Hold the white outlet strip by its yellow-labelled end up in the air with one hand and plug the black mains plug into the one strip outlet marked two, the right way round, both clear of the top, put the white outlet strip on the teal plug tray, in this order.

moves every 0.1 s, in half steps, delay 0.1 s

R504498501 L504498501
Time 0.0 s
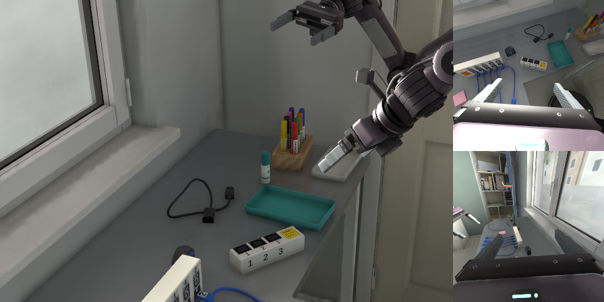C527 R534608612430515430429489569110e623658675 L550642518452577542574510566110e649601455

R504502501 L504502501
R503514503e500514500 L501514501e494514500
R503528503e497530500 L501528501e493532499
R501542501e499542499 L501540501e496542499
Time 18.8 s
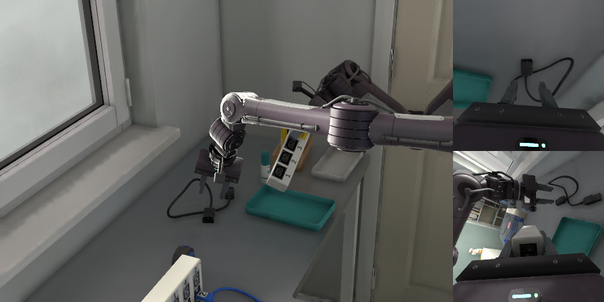C527 R534679613436538433481577561046e634700668 L483709604478592531404474511044e560634539

L503524503500500497500
L503536506
L501542507
L499542507
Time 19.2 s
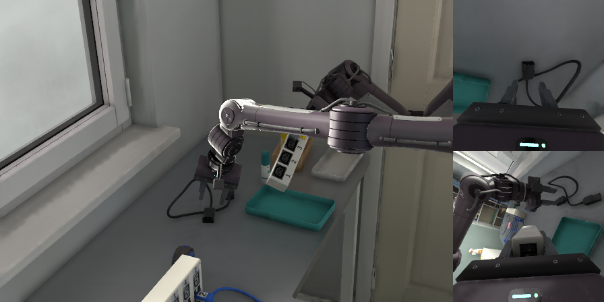C527 R534679613436538433481577561046e634700668 L483715606479593531404475511044e560637543

L499538507499500499497
L506528506499498496497e516526557
L513518504500496494500e515520538
L521510496500496492500e511516528
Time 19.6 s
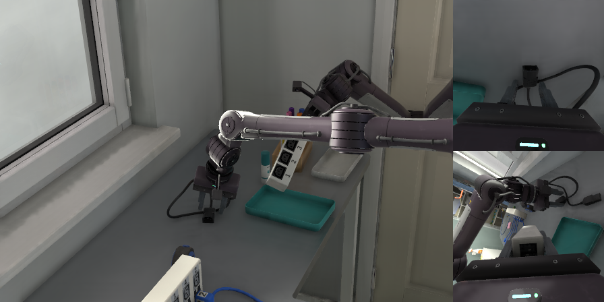C527 R534679613436538433481577561046e634700668 L482723608482594530403478510044e563642552

L531506495500494486497e511514526
L535502493500492483500e510510521
L541502493499492482500
L540502492499492482500
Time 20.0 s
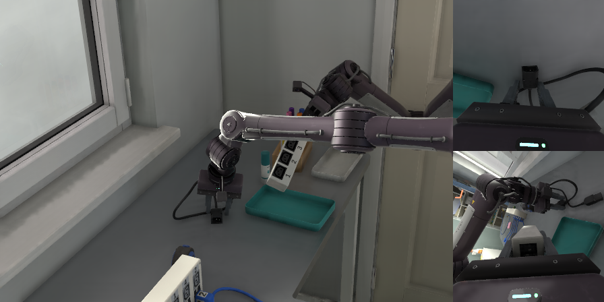C527 R534679613436538433481577561046e634700668 L487725607491595529401489505038e564644557

L537502492499492484500
L531500492499494487500
L524500493499496490500
hold
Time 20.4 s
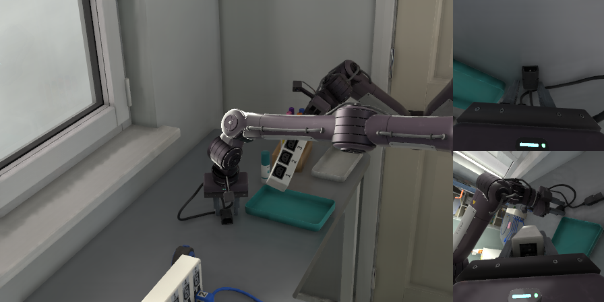C527 R534679613436538433481577561046e634700668 L493726607500596528400500500038e565645558

L510498496
hold
hold
hold
hold
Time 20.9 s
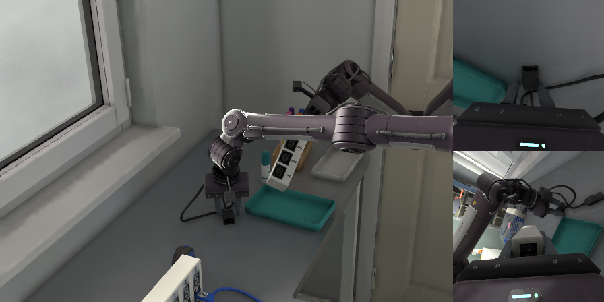C527 R534679613436538433481577561046e634700668 L494726607501596528400501500038e565645559

L510498496
L511496494
L509496494
hold
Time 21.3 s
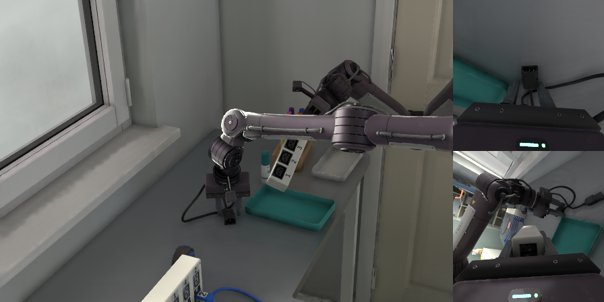C527 R534679613436538433481577561046e634700668 L494726606501596528400501500038e565644558

hold
L506498494500496500500
L504500493499490499500e500500497
L504500493497486500500e496496493
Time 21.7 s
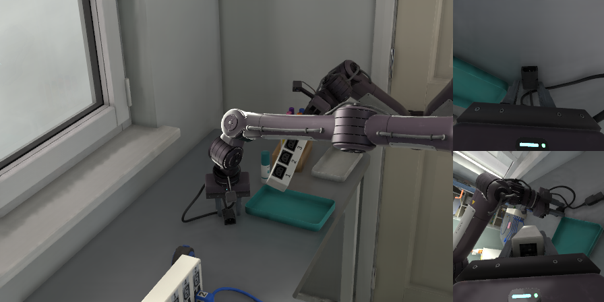C527 R534679613436538433481577561046e634700668 L494726606501596528400501497038e565644558

L503498492497486500500e494496494
L504498493499486501500e500504497
L504500493499488501500e501506501
L507500493
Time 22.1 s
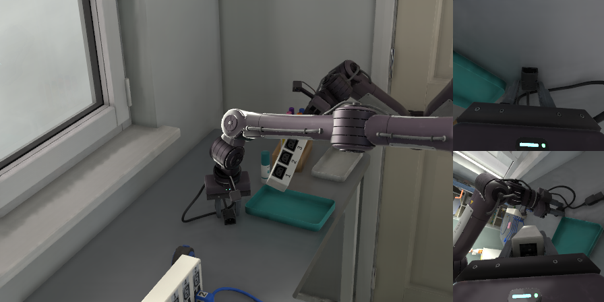C527 R534679613436538433481577561046e634700668 L493726605497597526401501487038e564643556

hold
hold
L507498496500500500462
hold
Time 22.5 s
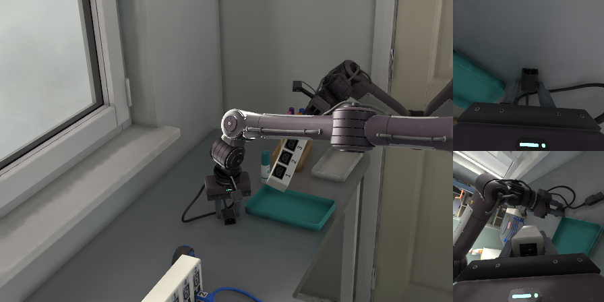C527 R534679613436538433481577561046e634700668 L493726605497597525401501485038e564643555

hold
hold
hold
hold
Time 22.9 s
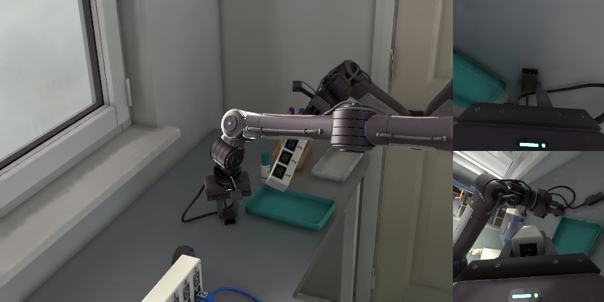C527 R534679613436538433481577561046e634700668 L493726605497597525401501485029e564643555

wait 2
L509480497501506501500
L507462496501510501500
L507446493501516501500
L510436490503522503500
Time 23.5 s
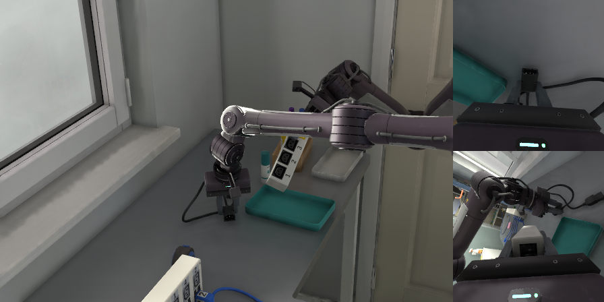C527 R534679613436538433481577561046e634700668 L493722605498597526401501489029e563641554

L512436477503526503500
L513444465504530501500
L516460451504534501500
L516474437504536504500
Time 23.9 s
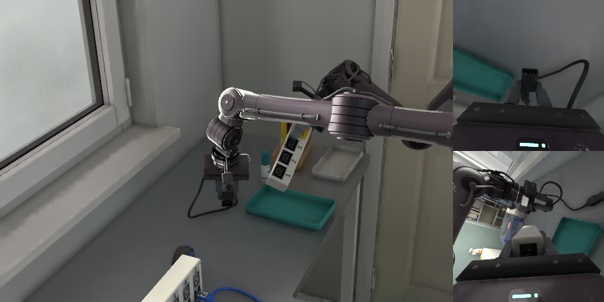C527 R534679613436538433481577561046e634700668 L494709601501596528400498509029e561632546

L516482431504538504500
L516484431504538504500
L516486431504538504500
L518486429503538503500
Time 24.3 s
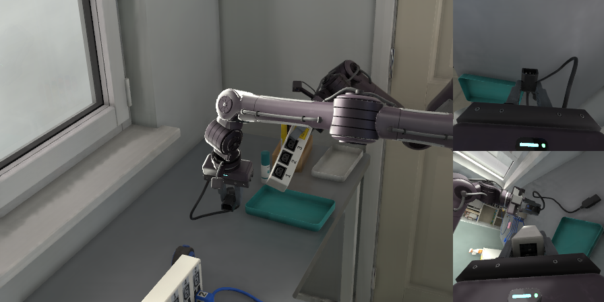C527 R534679613436538433481577561046e634700668 L497705587506595530407494537029e560626530

R501496499500500503500 L516484431503536503500
R501498496501498507500e503496511 L516484431504536504500
R499500490503496511500e507494521 L515486429504538504500
R496500487504494516500e508498511 L515486432504538504500
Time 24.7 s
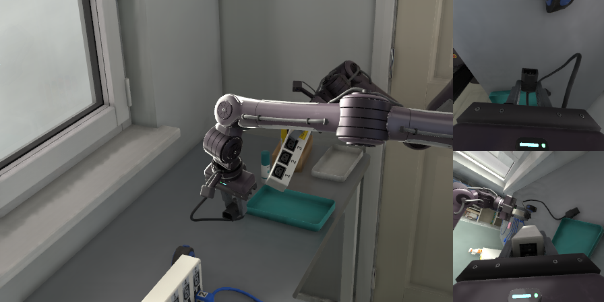C527 R534679613436537433479576562046e635700669 L499702572512595530422490561029e561622520

R496500484507494521500e509506494 L519486439503538503500
R495502480508492526500 L523486447503538503500
R495502477510490527500 L529486464504536504500
R493502479510492527500 L537488481504536504500
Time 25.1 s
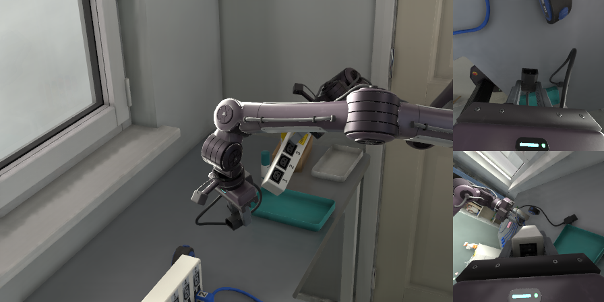C527 R532680609434531431465568564046e637701669 L503699558518594529443486581029e563617514

R493504479507492527500 L544492493504536504500
R495502480507490527500 L548492503503536503500
R496502479510490527500 L547490508503536503500
R495502480510492527500 L548490509504536504500
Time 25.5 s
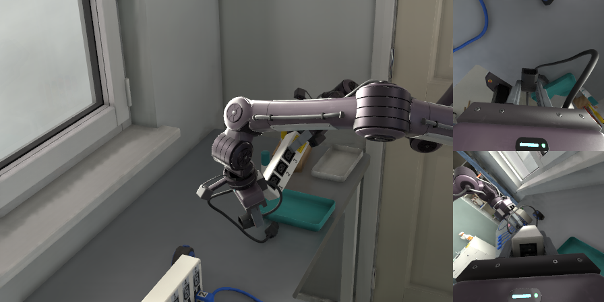C527 R530681604434523428448555565046e639702667 L511697556522594526468482593029e566613509

R493502479510492527500 L549492508504536504500
R495502477508492528500 L548490506504536504500
R496502479507490527500e494502489 L547490508503536503500
R496502479508490526500e492500489 L547492508503536503500
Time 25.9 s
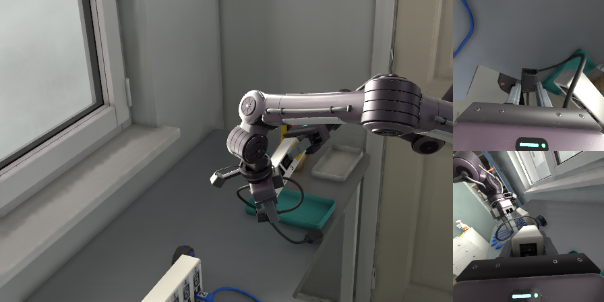C527 R528682599435515426434537565046e640703666 L521696558526594522496478597029e569609505

R496502479510492527500e487498493 L547492508504536504500
R496502479510492527500e487498496 L547492508504536504500
R496502479510492527500 L547490508504536504500e503500494
R496502479508490526500 L547490508506538503500e500504494
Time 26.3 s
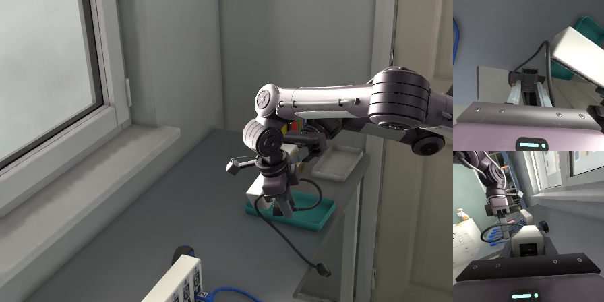C527 R526683594438508422424518562046e638703665 L531694559528594517523476594029e571605504

R495502480507490524500 L542492509504536501500
R496502482507492524500 L534492512503532503500
R499502487507496518500 L520492514503524503500
R500500492504496513500 L504492518501516501500
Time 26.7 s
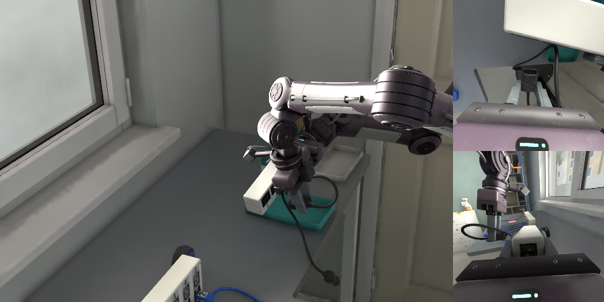C527 R525684589443502418418499557046e635702664 L539693561530595512548474584029e572604502

L486492522501510501500
L476494524
L476496521
L483498514
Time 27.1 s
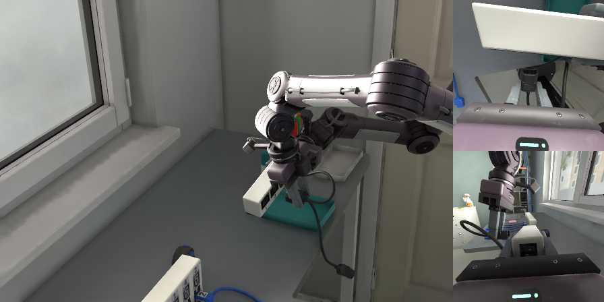C527 R524685588444500417417493556046e634702664 L536692565530595511555474579029e571603508

L493498507
R503496500
hold
hold
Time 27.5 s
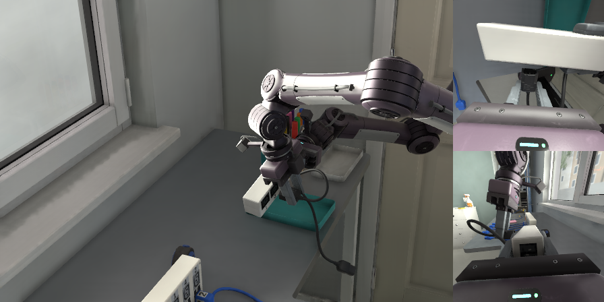C527 R524685588444500417417494556046e634702664 L534692567530595511555474579029e570603512

hold
hold
L501498501
L499498504
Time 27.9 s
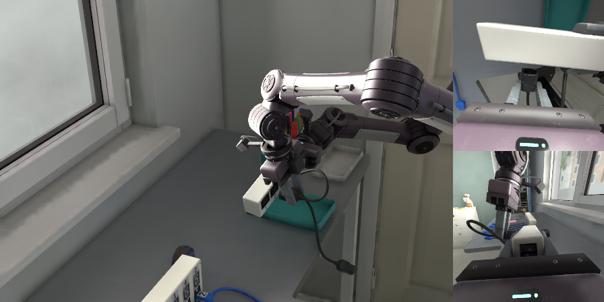C527 R524685588444500417417494556046e634702664 L534692567530595511555474579029e570603511

hold
L501498501
hold
hold
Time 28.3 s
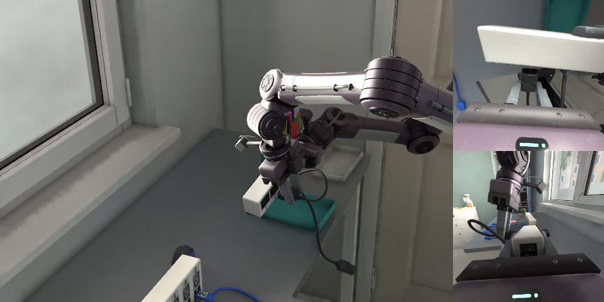C527 R524685588444500417417494556046e634702664 L533692568530595511555474579029e570603512

L497498506500504500500
L489498511500506497500
R503498503 L489500511
L491498508
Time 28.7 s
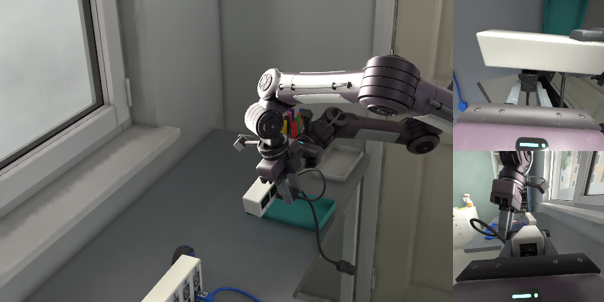C527 R524685588444500417417494556046e634702664 L532692569531594510557473578029e569603516

L494496506
L494496506
L493498507501500501500
L491498508
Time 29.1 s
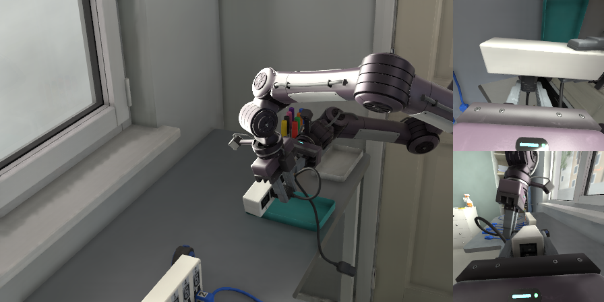C527 R524685588444500417417494556046e634702664 L529692570532594510557473578029e568603519

L494498506
hold
R506496497499498501500
hold
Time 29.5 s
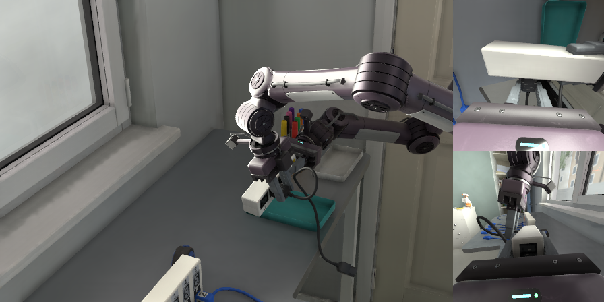C527 R524685589443500418418493557046e635702664 L528692572531594510557473577029e568604521

R507496496
R510498493500494500500 L499496501500500503500
R514500489499490499500 L496496504
R519500485499488499500 L493494507503500503500
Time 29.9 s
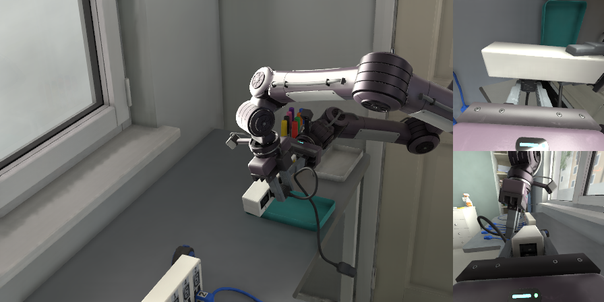C527 R524685588444500417417493556046e634702664 L528692571531595510558473577029e568604521

R521502482499486499500 L489492508504500504500
R524502479499484499500 L489490511504496504500
R527504476499480496500 L486490514504492504500
R529504475 L484490513504502507500
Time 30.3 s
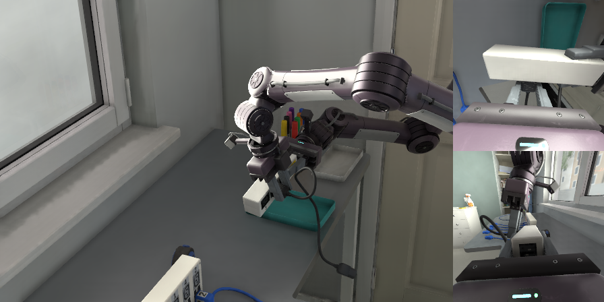C527 R524685588445500417417493555046e634701665 L527692572531594510556473578029e568604521

L483490508504512510500
L486490511504502507500
L489488514504490504500
L487490513506498506500
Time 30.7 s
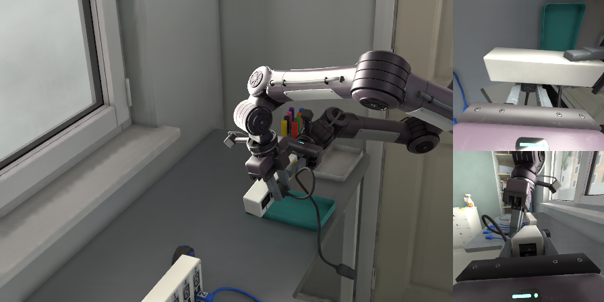C527 R525685588445500417417494555046e634701665 L527692572531595510557473577029e568604523

L486490508506510509500
L487490510504502507500
L490488513503492503500
L487490513504498504500
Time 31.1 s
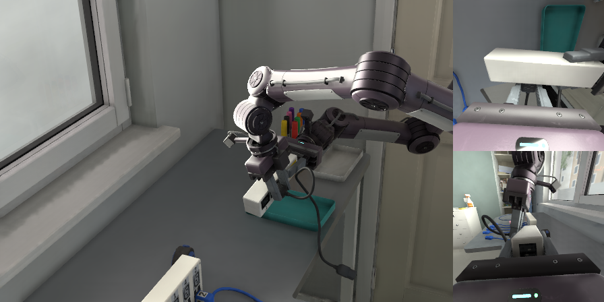C527 R525685588445500417417494555046e635702665 L526692573531595510557473577029e567604523

L484490510506510509500
R530504473 L486490508506508509500
R531504472500476497500 L487488510506498506500
R523502478499480499500 L491490508503496503500
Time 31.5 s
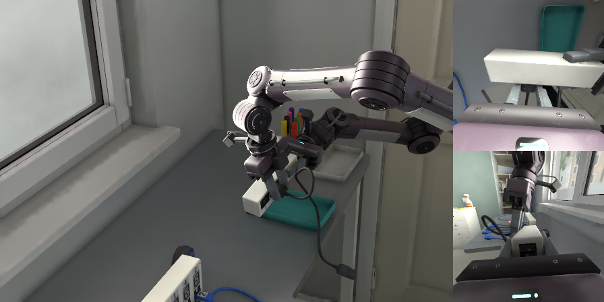C527 R525685588444500417417494556046e635702665 L526692573530595510559473576029e567604523

R514500486500488500500 L494492506501498501500
R504498499500498500500 L501496504500498500500
R496494507500504503500 L507498499499498499500
R493494510500506503500 L509500497
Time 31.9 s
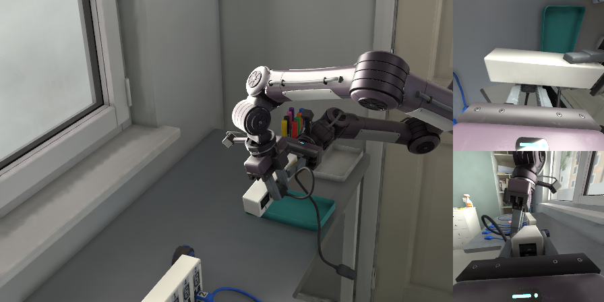C527 R525685588444500417417494556046e635702665 L526692573531595510557473577029e567604523

hold
L509500497
L509500497497500497500
hold
